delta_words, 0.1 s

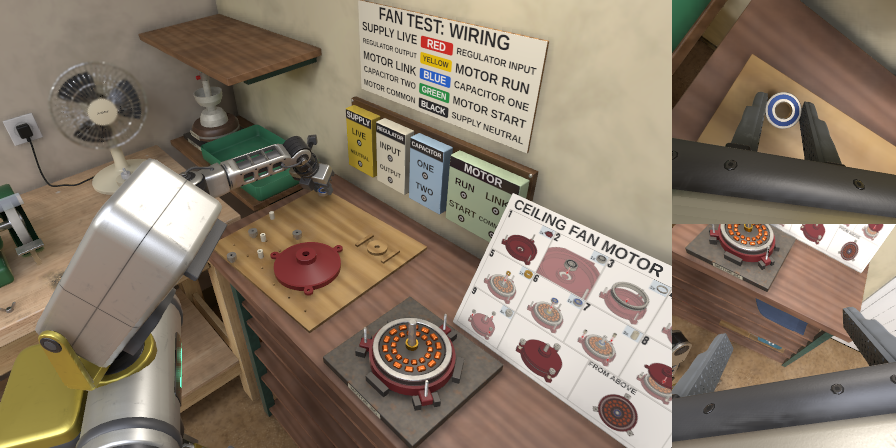R -60 569 249, 53 59 61, 85 -42 -33, 110. L -92 788 1219, 24 86 45, 88 0 -47, 33. Base. Camera 831, -4 60 80, 100 7 0

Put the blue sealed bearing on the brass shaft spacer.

R right 0 L right 9 up 19 near 35 cw 3 close 6
